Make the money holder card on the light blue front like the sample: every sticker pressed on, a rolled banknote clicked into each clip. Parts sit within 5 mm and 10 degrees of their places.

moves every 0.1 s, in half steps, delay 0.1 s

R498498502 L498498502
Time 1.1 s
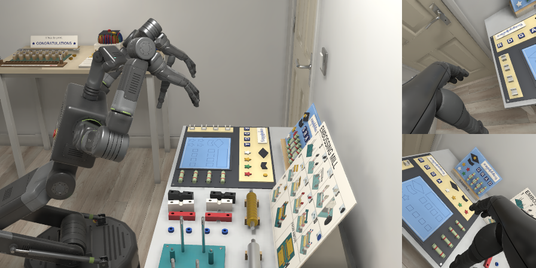C526 R478638595500600500597500523096t515488623i521606624m504606625r487607622l472604602e428654555 L475649696500600500403500477096t515512623i521394624m504394625r487393622l472396602e422630759

R496490502 L496492502
R492476501500500498500e496484500 L492476501500500498500e511500495
R488460501e492468497 L490458499e515492491
R488446499e492454497 L488444499e513480489
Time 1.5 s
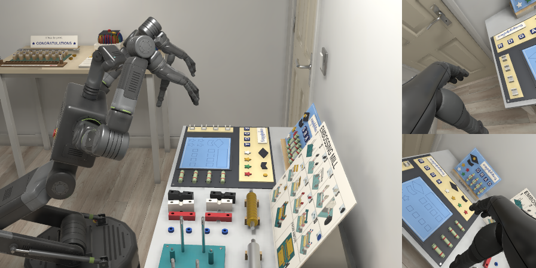C526 R477636595500600500597500523096t515488623i521606624m504606625r487607622l472604602e428653555 L474646696500600500403500478096t515512623i521394624m504394625r487393622l472396602e422629759

R490440499500500498500e498448502 L492438499500500498500e505470486
R496436502e501446506 L496438502e504468484
R500440504e501446506 L500444502e500468484
R502448504e498450504 L500450504e497466488
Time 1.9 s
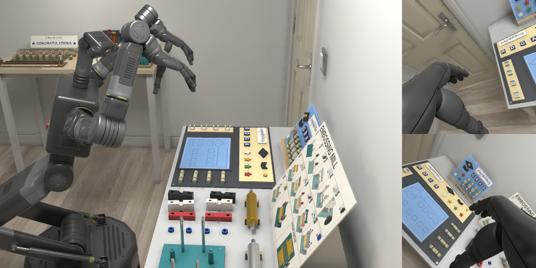C526 R476624594502600500597498523096t515488623i521606624m504606625r487607622l472604602e427642556 L473634696501600501403502478096t515512623i521394624m504394625r487393622l472396602e424624756

R500452502e496454502 L500452502e495466487
R498454502e494454501 L498454502e495466487
R500454502e494456501 L500456502e495468489
R502454502e498454504 L500456504e497470488
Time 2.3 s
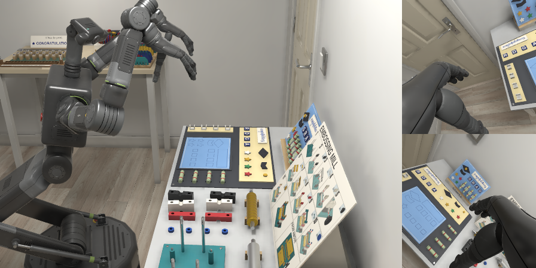C526 R476613595501600500597499522096t515488623i521606624m504606625r487607622l472604602e426630556 L473624696501600501403501478096t515512623i521394624m504394625r487393622l472396602e422615754

R502454504e498454504 L502456502e497470486
R502456502500500502500e499456506 L502458502500500502500e500474484
R502462502e500460504 L504464502e502480484
R504474502e498470500 L504476502e503492488
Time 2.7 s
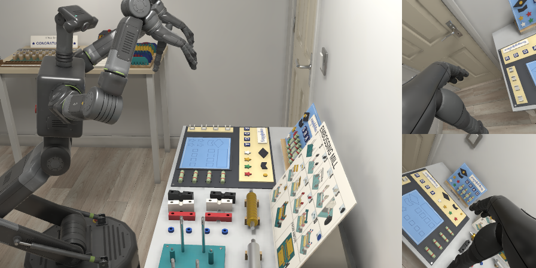C526 R477606595501600500597499523096t515488623i521606624m504606625r487607622l472604602e425623557 L474616696500600501403501478096t515512623i521394624m504394625r487393622l472396602e422611752

R504488504 L504490504e509506489
hold
L500500502
hold
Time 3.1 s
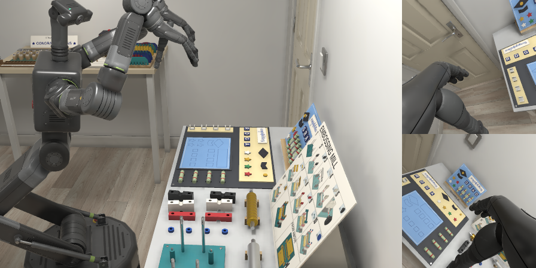C526 R478604595500600500597500523096t515488623i521606624m504606625r487607622l472604602e425620557 L475615696500600501403500478096t515512623i521394624m504394625r487393622l472396602e423611750

R494494501 L494494501
hold
R496496502
Li498500500m500512501r500507501l500501501
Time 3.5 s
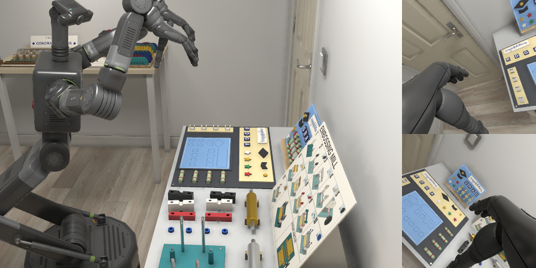C526 R478604595501600500597499523096t515488623i521606624m504606625r487607622l472604602e425620557 L475615696500600501403500478096t515512623i521394624m504394625r487393622l472396602e423611750

Li496500500m500543488r500533498l502518507
Li495500500m501559464r502562474l505549500
Lm502545454r502556453l507563474
Li498500500m502521464r503532451l505545454
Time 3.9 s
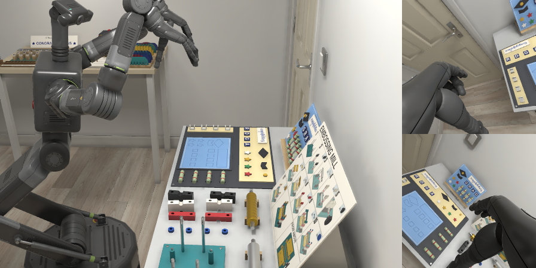C526 R478604595500600500597500523096t515488623i521606624m504606625r487607622l472604602e425620557 L475615696500600501403500478073t515512623i516395624m505452594r489453599l476444603e423611750

Lm501505484l503517458
Lm501502493r500501490
Lm500500496l501500496
Lm500500497r501500498l501500498 B501499498
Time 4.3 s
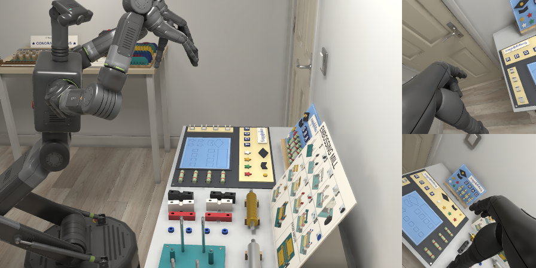C526 R478604595500600500597500523096t515488623i521606624m504606625r487607622l472604602e425620557 L475615696500600501403500478072t515512623i516395624m506457577r490461570l478461561e423611750

B504494490
Lr500500498 B508486477
R500500496500500502500 L500498496500500502500r500500498 B512477464
B515469453
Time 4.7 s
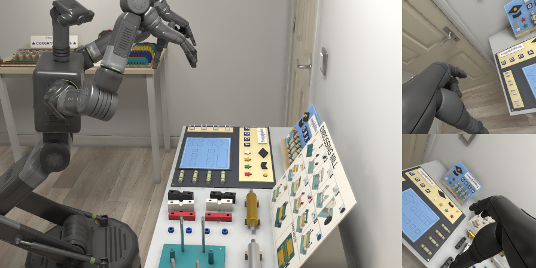C526 R477603587501600500598499518096t515488623i521606624m504606625r487607622l472604602e424620553 L478615689501600500402501482072t515512623i516395624m506456575r490461568l479461560e428611746

B519463443
Lr500499499 B521458435
B523454429
L496498500 B523452426
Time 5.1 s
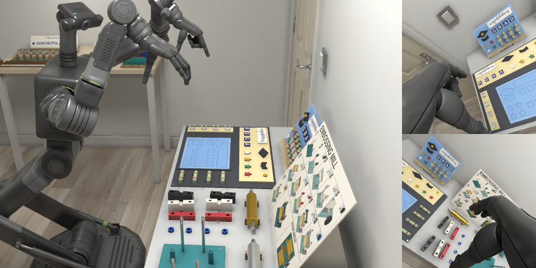C526 R472604551499600500600501501096t515488623i521606624m504606625r487607622l472604602e414620529 L491615650499600500400499499072t515512623i516395624m506456575r490460566l479461560e450611718

B524449421
B524449421
B524452425
B523454429
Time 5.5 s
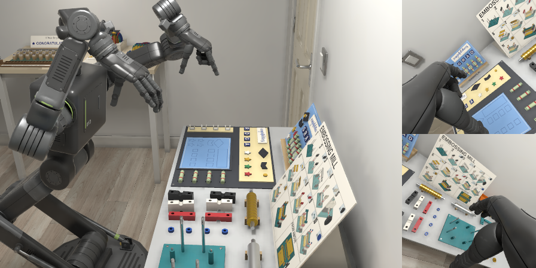C526 R455604507500600500598501478096t515488623i521606624m504606625r487607622l472604602e394620500 L497615599500600501403499522072t515512623i516395624m506456575r490460566l479461560e472611676

B520458435
B517464444
B515471454
B512479466
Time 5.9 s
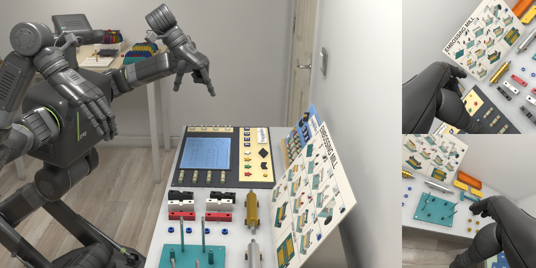C526 R435604475500600500592500460096t515488623i521606624m504606625r487607622l472604602e372619479 L492615558500600501408499540072t515512623i516395624m506456575r490460566l479461560e483611637

B508487478
B503494490
hold
hold
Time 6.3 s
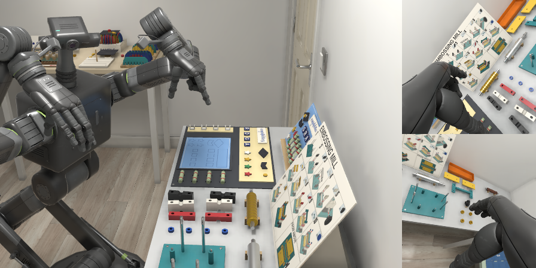C526 R428604467500600500589500455096t515488623i521606624m504606625r487607622l472604602e364619472 L490615547500600501411499545072t515512623i516395624m506456575r490460566l479461560e485611622

hold
hold
hold
hold
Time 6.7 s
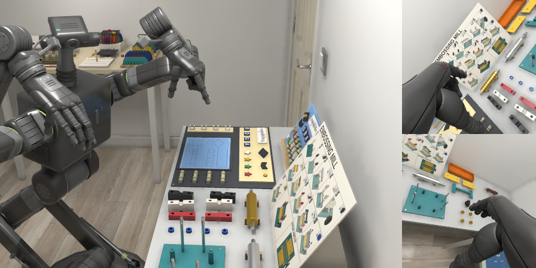C526 R428604467500600500589500455096t515488623i521606624m504606625r487607622l472604602e363619472 L490615547500600501411500545072t515512623i516395624m506456575r490460566l479461560e485611621

hold
hold
L500498504
R500498502 L505504507500502502500
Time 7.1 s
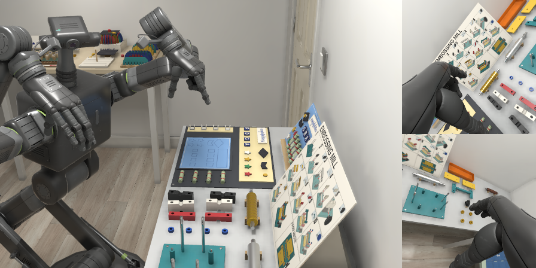C526 R428604467500600500589500455096t515488623i521606624m504606625r487607622l472604602e363619472 L490615547500600500411500545072t515512623i516395624m506456575r490460566l479461560e485611621

L517512514497502506500
L532520525495504510500
L546530537493506511500e532552539
L559544550491508513500e539570552
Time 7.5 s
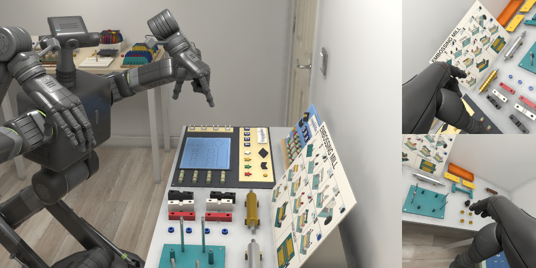C526 R428604467500600500589500455096t515488623i521606624m504606625r487607622l472604602e364620472 L495619551494600498412496547072t515512623i516395624m506456575r490460566l479461560e489616626

L570556563488508515500e540582564
L577564576486506515500e536590580
L577574590487504513500e529598593
L578584604487502511500e519606605
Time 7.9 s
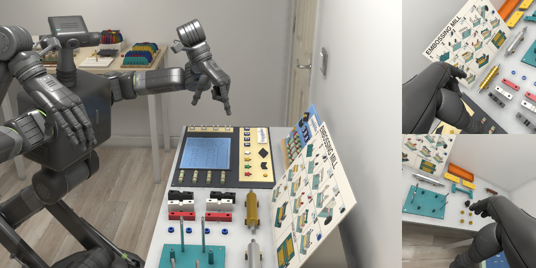C526 R428604467500600500589500455096t515488623i521606624m504606625r487607622l472604602e363619472 L508629562486599491415492551072t515512623i516395624m506456575r490460566l479461560e495629637

L576590618487500507500e506604617
L569592632490498503500e489600626
R498496504 L556588638494496499500e475588626
L542584643499496494500e461576627
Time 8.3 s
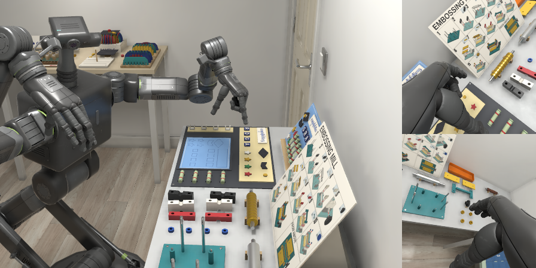C526 R428604467500600500589500455096t515488623i521606624m504606625r487607622l472604602e363620472 L522647585482597483415493552072t515512623i516395624m506456575r490460566l479461560e496649659

L528576638505496490500e453558622
L519564633509496487500e446540615
L509552624513496487500e443524605
L501540611513498487500e444510593
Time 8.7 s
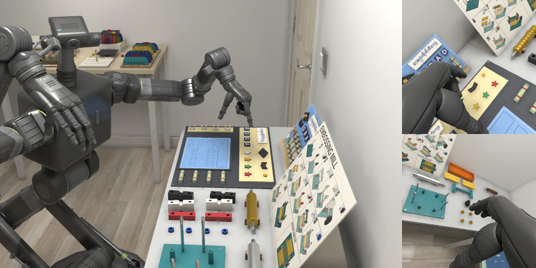C526 R428604467500600500589500455096t515488623i521606624m504606625r487607622l472604602e363620472 L528663615490599487413498549072t515512623i516395624m506456575r490460566l479461560e484663689

L494530596515500488500e448500579
L490522577515500488500e455494564
L490512559515502489500e465488547
L492508541511502493500e475490532
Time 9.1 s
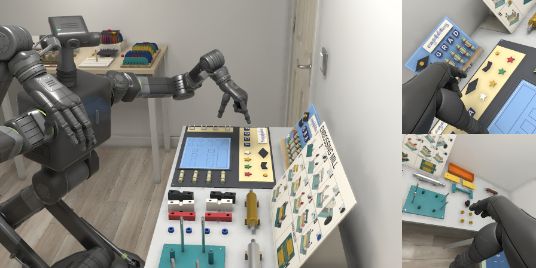C526 R428604467500600500589500455096t515488623i521606624m504606625r487607622l472604602e363620472 L527668631498600497413500549072t515512623i516395624m506456575r490460566l479461560e475662703

L495502526506502497500
hold
L498500504502500500500
hold
